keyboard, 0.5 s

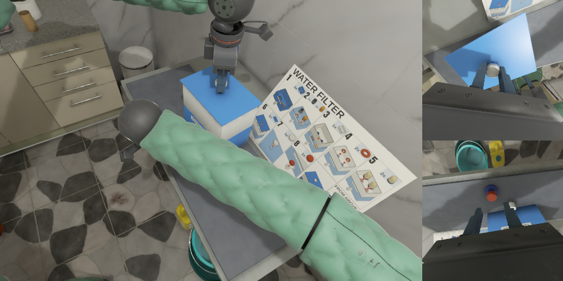R -47 583 351, 30 93 21, -59 1 81, 46. L 49 445 484, 0 100 0, -6 0 -100, 27. Camera 664, 4 82 57, 100 -5 0

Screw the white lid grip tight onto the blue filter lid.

L> a1 e32 x27
